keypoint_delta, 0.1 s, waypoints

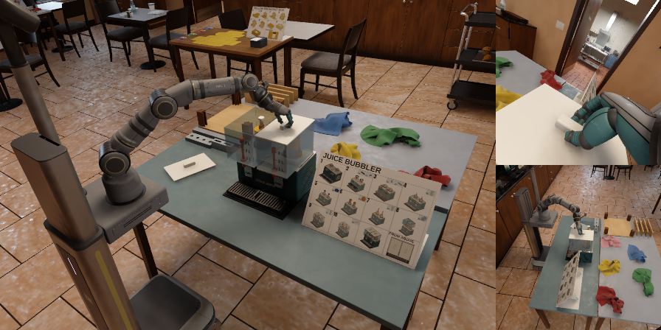R 100 663 1267, 22 94 25, 80 -3 -60, 15, tips 12 24 105, 17 51 106, 4 52 105. Base. Camera 1005, -4 55 83, 100 7 0

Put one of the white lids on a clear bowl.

R501500499494500503501500497t500497500i500503500m500503500 B500500500
